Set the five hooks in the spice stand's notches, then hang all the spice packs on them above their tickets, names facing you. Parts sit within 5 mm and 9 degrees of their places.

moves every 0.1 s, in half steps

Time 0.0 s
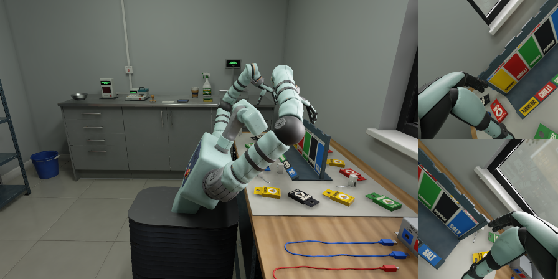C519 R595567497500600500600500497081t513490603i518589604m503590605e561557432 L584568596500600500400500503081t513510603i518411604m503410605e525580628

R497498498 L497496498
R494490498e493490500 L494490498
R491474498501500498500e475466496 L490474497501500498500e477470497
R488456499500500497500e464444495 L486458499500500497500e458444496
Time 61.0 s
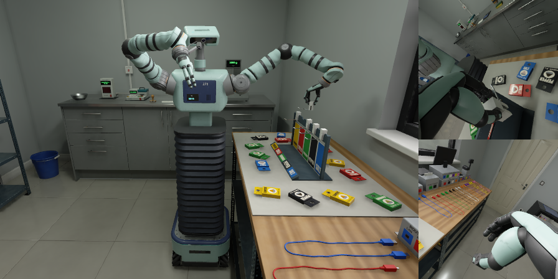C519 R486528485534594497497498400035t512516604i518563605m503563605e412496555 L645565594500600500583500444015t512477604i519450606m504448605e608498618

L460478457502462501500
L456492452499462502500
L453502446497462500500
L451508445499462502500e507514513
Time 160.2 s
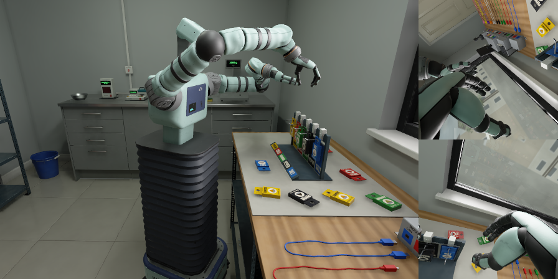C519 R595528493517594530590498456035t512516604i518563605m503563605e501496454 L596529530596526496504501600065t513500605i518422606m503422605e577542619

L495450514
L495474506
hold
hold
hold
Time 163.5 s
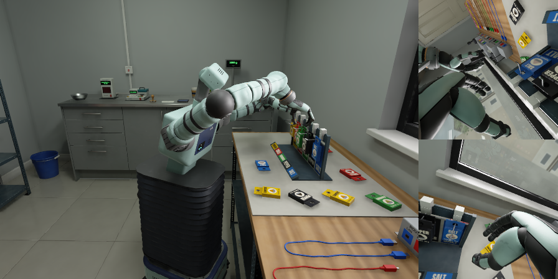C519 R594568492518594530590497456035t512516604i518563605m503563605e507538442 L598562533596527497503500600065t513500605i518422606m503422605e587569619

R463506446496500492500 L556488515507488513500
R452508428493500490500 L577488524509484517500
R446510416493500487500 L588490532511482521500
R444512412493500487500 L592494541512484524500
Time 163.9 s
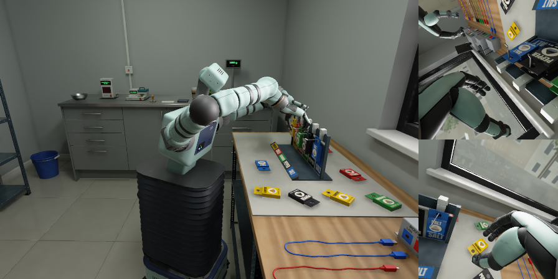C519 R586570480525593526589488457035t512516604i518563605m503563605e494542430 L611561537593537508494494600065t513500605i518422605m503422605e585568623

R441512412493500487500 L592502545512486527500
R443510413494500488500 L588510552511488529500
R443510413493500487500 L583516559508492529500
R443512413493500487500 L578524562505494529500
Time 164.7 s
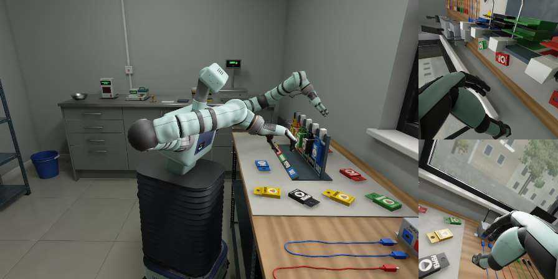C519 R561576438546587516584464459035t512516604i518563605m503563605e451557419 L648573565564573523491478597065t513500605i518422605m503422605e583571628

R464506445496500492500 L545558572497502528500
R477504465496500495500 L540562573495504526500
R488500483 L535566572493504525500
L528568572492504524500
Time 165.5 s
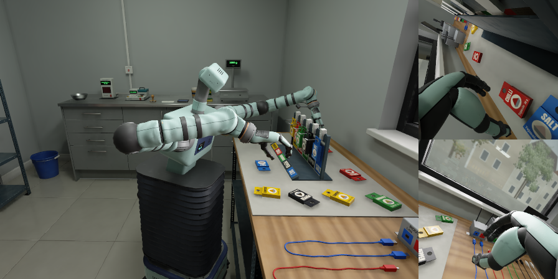C519 R556577429550586514582459460035t512516604i518563605m503563605e442559421 L661605596533594508503491600065t513500605i518422605m503422605e583582632

L499572560487500513500
L499564547489498511500
L498548529492498507500
L496532515
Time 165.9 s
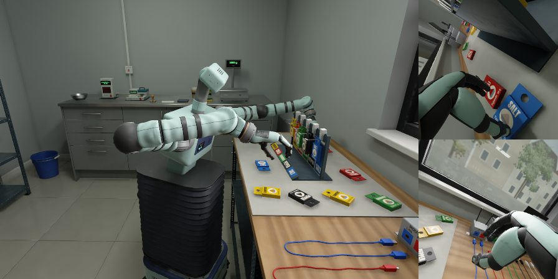C519 R556577429550586514582459460035t512516604i518563605m503563605e442559421 L661619606525597499503500600065t513500605i518422605m503422605e582588632

L495514506500500500500
hold
hold
hold
hold
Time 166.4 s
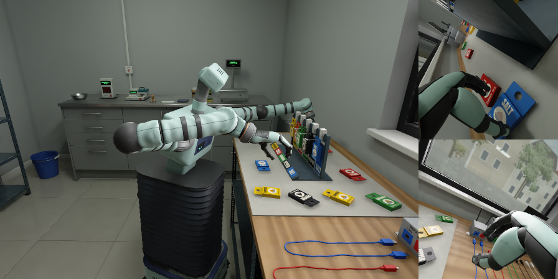C519 R556577429550586514582459460035t512516604i518563605m503563605e442559421 L661621607525597499503500600065t513500605i518422605m503422605e582589633

hold
R499498502
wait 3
L496502499
L496512499
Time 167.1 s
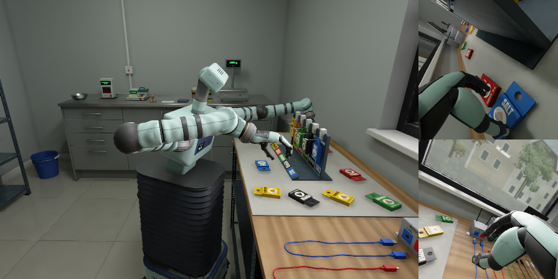C519 R556577430550586514582459460035t512516604i518563605m503563605e442559421 L661622607525597499503500600065t513500605i518422605m503422605e582589633

L497522500499500502500
L496528502t500498500i500505501m500503500
L494526501t500496500i500507501m500505500
L494522501t500496500
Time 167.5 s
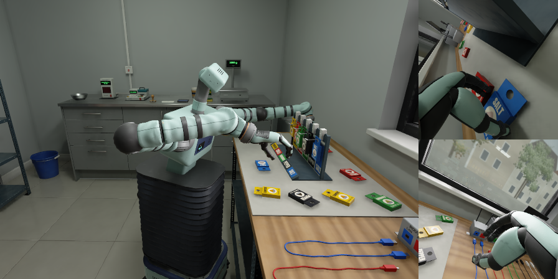C519 R556577430549586514582459460035t512516604i518563605m503563605e442559421 L660628607524597498503501600061t513498605i518426606m503424605e582592633

L496516502t500496500i500504500m500505500
L497508500t500496500i500503500m500505500
Lt500496500i500504500m500505500
Lt500501500i500499500m500502500
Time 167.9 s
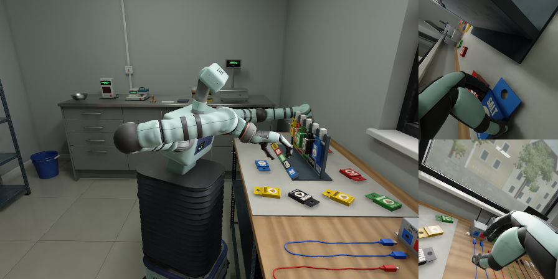C519 R556577430550586514582459460035t512516604i518563605m503563605e442559421 L660631607524597498503501600054t513496605i518430606m503430605e581594633

Lt500496500i500502500
Lt500490500i500504500m500502500
Lt501486499i500508499m500503499
Li500507499m500504499
Lt501487499i500508499m500506499
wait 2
L496486499
L496474499
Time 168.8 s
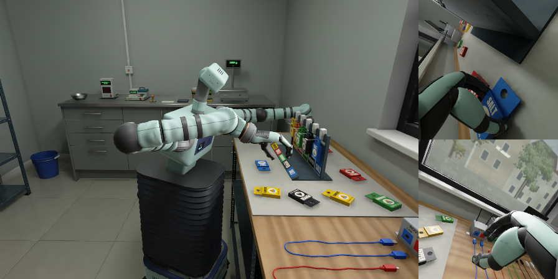C519 R556577430549586514582459460035t512516604i518563605m503563605e442559421 L660631607524597498503501600051t513494604i518430605m503430605e581593633

L495458496502504497500
L493444492505508494500
L490432487509514489500
L487428480512520484500
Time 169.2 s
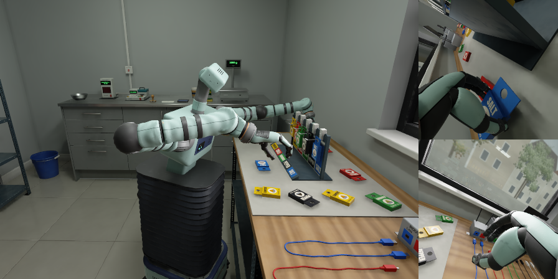C519 R556577430550586514582459460035t512516604i518563605m503563605e442559421 L660621606527596500507498600051t513494604i518431605m503430605e581589634

L487422477515524481500
L484418475516526479500
L483414472517526478500
L483410472514526478500
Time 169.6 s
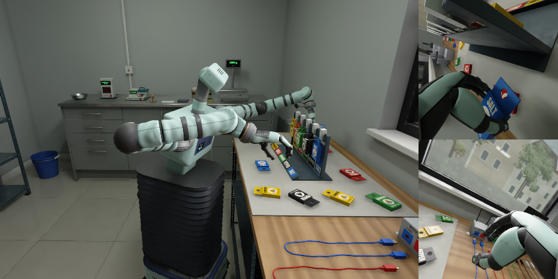C519 R556577430549586514582459460035t512516604i518563605m503563605e442559421 L658602600543590505526482595051t513494604i518431605m503430605e581582634

L482404471511526476500
L482400468511524476500
L482400468511522476500
L482402468511522476500
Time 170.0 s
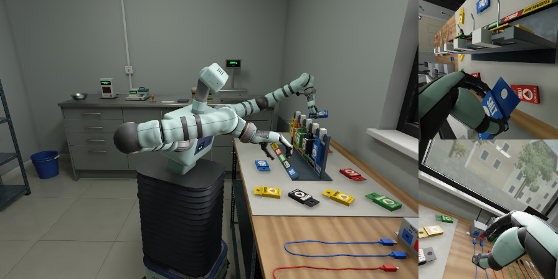C519 R556577430550586514582459460035t512516604i518563605m503563605e442559421 L655581593560580504538467586051t513494604i518431605m503430605e582574631

L478408466513522477500
L475418463516522479500
L470438460519522482500
L466456456522524484500t499487499
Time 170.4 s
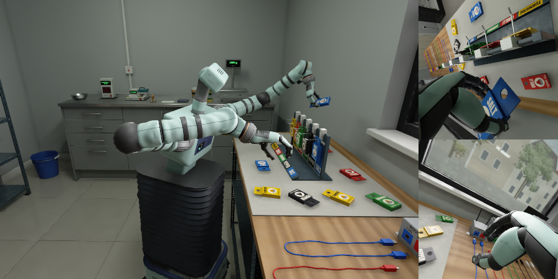C519 R556577429550586514582459460035t512516604i518563605m503563605e442559421 L650563585572569501546451574051t513494604i518431605m503430605e583567626

L462476458524526488500
L460490457526526489500
L458496456527524491500
L458498456526524492500
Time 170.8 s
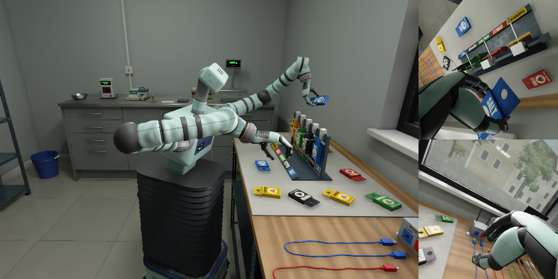C519 R556577429549586514582459460035t512516604i518563605m503563605e442559421 L643560577578563500552435556051t512494604i518431605m503430605e584564623

L458500456526524492500
L457502457526524492500
L457500457526524492500e499474482
L458498456528524493500e495464481
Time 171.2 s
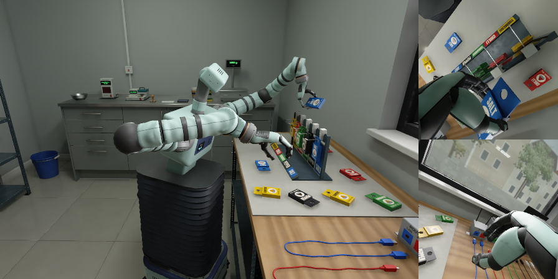C519 R556577429549586514582459460035t512516604i518563605m503563605e442559421 L633561565582557498556422528051t512494604i518431605m503430605e584559620

L458498456529524492500e495464476
L458500456527524491500e494466478
L459500458526524492500e493464477
L459500458529522492500t501487499e493464470
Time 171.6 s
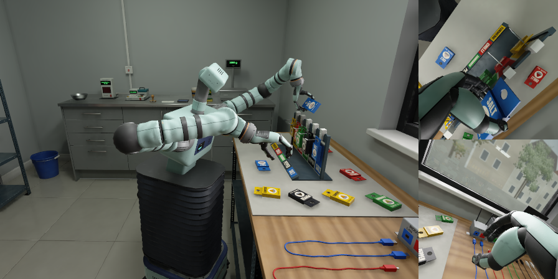C519 R556577429550586514582459460035t512516604i518563605m503563605e442559421 L625561555585553495553415500051t512494604i518431605m503430605e582551616

L459500458529522492500e492460461
L459498458529522492500e489460461
L460498460529520489500e489462459
L460500460529520489500e487462455
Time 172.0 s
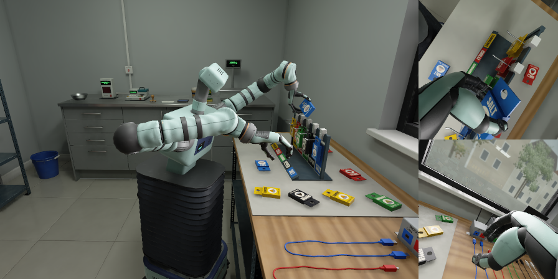C519 R556577429550586514582459460035t512516604i518563605m503563605e442559421 L616561545588548493544415472051t512494604i518431605m503430605e580542608

L459500458529520489500e481458453
L459500458529520489500e476456449
L459500458530520487500e474460445
L460500457530520487500
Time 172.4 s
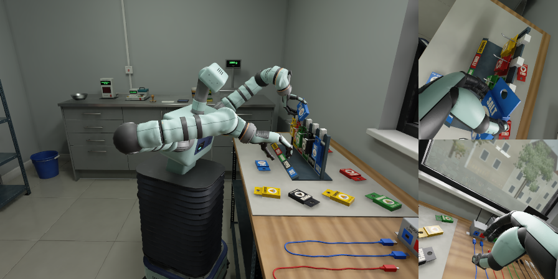C519 R556577429550586514582459460035t512516604i518563605m503563605e442559421 L609562537590543490532419450051t513494604i518431605m503430605e574532597

L458502456529518489500
L460504457530518487500e471472435
L463510459530516487500
L466514462531514489500
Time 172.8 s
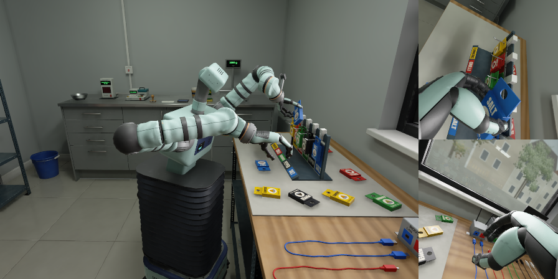C519 R556577429550586514582459460035t512516604i518563605m503563605e442559421 L600563525592536486515433427051t512494604i518431605m503430605e568526583

L476524466533512490500
L485532471533508490500t502487499e472498431
L491542476533504490500e472504428
L494548478536502490500
